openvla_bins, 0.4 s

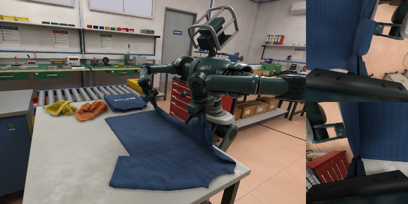R 15 23 1222, 38 75 54, -77 58 -26, 3. L 227 95 761, 24 85 47, 83 -43 35, 3. Base. Camera 1274, 6 -94 -33

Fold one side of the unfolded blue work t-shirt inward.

136 127 133 128 128 128 0 136 126 134 128 128 128 1 138 129 128
